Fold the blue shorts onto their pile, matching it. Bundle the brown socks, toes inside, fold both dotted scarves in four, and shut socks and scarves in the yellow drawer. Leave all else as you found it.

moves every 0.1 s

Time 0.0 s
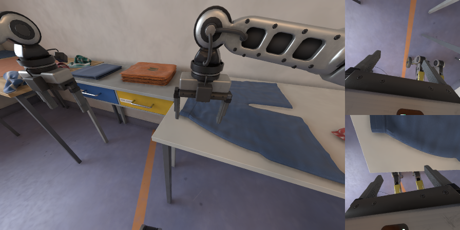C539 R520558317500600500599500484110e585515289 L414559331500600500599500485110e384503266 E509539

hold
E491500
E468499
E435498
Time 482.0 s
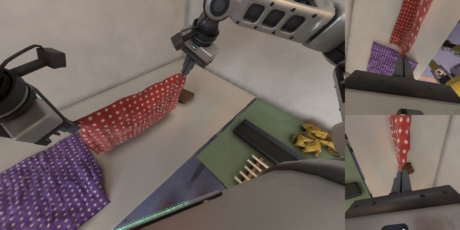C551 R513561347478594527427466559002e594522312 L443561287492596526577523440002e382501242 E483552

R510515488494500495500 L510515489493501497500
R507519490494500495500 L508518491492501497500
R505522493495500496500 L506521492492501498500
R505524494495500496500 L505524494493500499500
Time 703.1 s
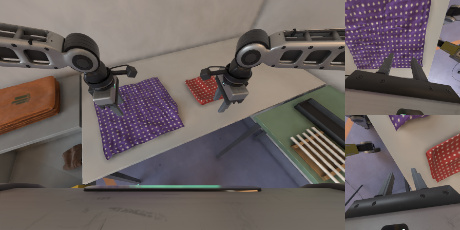C557 R545591319500600505486495599046e610522287 L453591315500600505518505402046e391512284 E500557

B519501569
L501500500 B518501565
B517501560
B516501555
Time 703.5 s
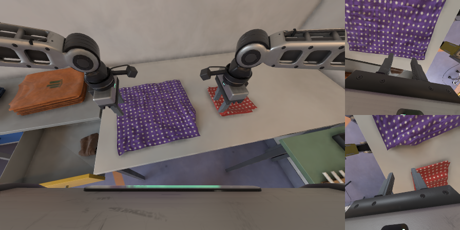C557 R545591319500600505486495599046e611522284 L453591316500600505518505402046e392512285 E500557

B514501550
B512500544
L500500500 B510500538
R501500499 B509500531
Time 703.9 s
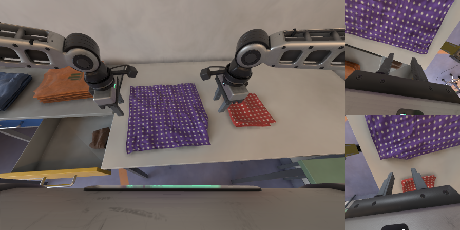C557 R545591319500600505486495599046e611522285 L453591316500600505518505402046e392512285 E500557

B507500525
L501500500 B505500518
R501500500 B503500511
hold
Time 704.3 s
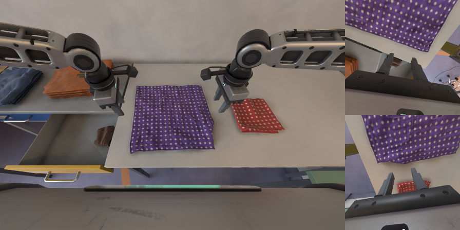C557 R546591319500600505486495599046e610522287 L453591316500600505518505402046e392512284 E500557

hold
hold
hold
hold
R500503497 L501503497
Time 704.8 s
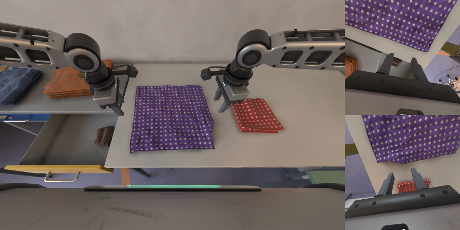C557 R546591319500600505486495599046e610522287 L453591316500600505518505402046e391512284 E500557

R499507493500501500497 L502507493500501500497
R499512488 L502512488499502500500
R499516484499502500500 L503516485499503500500
R499520481499503500500 L504519482500503500500
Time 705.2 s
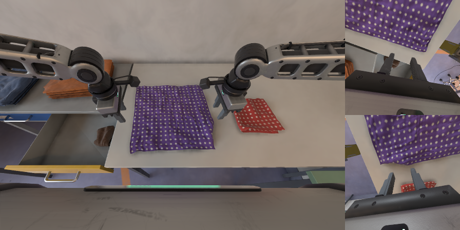C557 R545597314500600504488496599043e611525286 L454597310500600504515504401043e391514285 E500557

R498521479499503500500 L504521480500503500500
R498521478499502500500 L504522479499503500500
R498521479500502500500 L504521479499504500500
R498522479500503500500 L504521479499504500500
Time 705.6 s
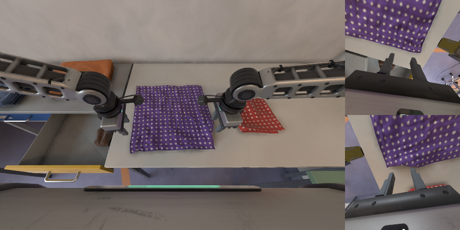C557 R544606304500600504492496600043e611530285 L456606301500600504509504400043e392519286 E500557

R498522479499503500497 L504522479499503500497e501519503
R498521479499502500500 L505521480500503500500e501522503
R498520479499502500500 L504520480500503500500
R498518481499502500500 L504518482499503500500
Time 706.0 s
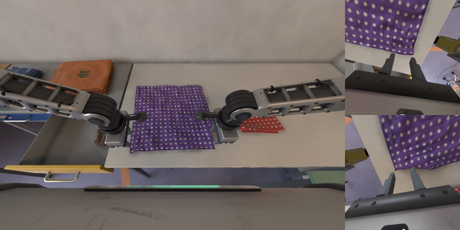C557 R544615295500600502496498600040e611535285 L458615292500600503505503400040e393527288 E500557

R499516485499502500500e497508501 L503516485499503500500
R499512489 L502512489
R500508492500501500500 L502508492e500509500
Le497509497
